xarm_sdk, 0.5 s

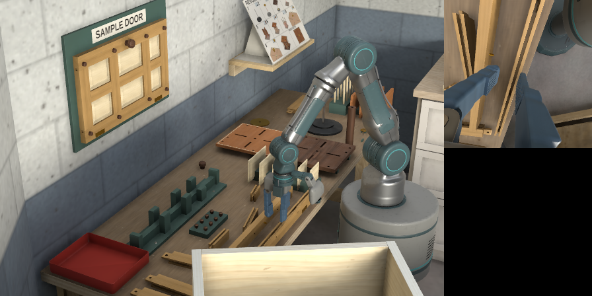R 290 305 79, 0 0 -100, -100 3 0, 36. Base. Camera -458 2215 1310, 41 -80 -43, -89 -45 0
arm.set_servo_cartesian([290.3, 305.2, 78.9, 179.8, -0.2, -91.9])
arm.set_gripper_position(337)
base.move(0.0, 0.0, 0.0)

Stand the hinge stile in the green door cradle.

arm.set_servo_cartesian([283.6, 303.6, 62.6, 179.8, -0.2, -91.9])
